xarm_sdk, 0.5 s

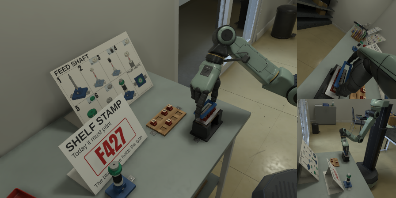R 601 65 127, -2 6 -100, 44 90 5, 67, tips 19 -2 149, 19 114 150, 8 54 76, -14 51 68. Camera 584 774 749, 25 -73 -64, -96 -27 -7
arm.set_servo_cartesian([600.8, 64.8, 126.8, 177.4, -2.7, 154.2])
arm.set_gripper_position(496)
arm.move_thumb(19.2, -2.2, 148.8)
arm.move_index(19.3, 114.0, 150.0)
arm.move_middle(8.4, 54.1, 75.9)
arm.move_ring(-13.6, 51.1, 67.7)

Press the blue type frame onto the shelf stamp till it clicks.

arm.set_servo_cartesian([590.4, 50.6, 117.1, 177.7, -3.2, 156.8])
arm.set_gripper_position(382)
arm.move_thumb(20.5, 33.6, 148.3)
arm.move_index(21.3, 78.3, 149.7)
arm.move_middle(8.4, 54.1, 75.8)
arm.move_ring(-13.5, 50.7, 68.4)
